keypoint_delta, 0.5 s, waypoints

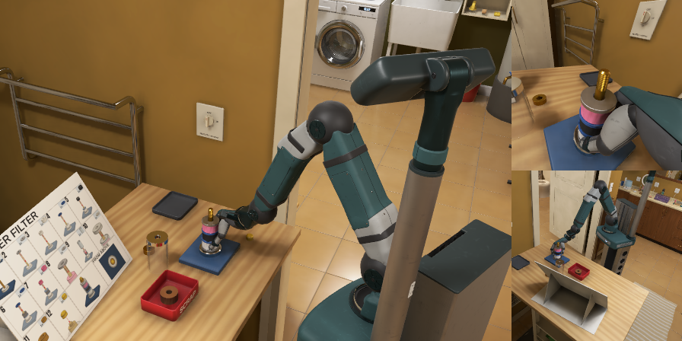R -80 962 1257, -50 86 -11, -21 0 98, 40, tips 16 18 125, 20 73 125, 4 73 125. Base. Camera 1020, 3 50 87, 100 -5 0

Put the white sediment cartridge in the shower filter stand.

R500500500501500493498500507t499495500i500505500m500505500
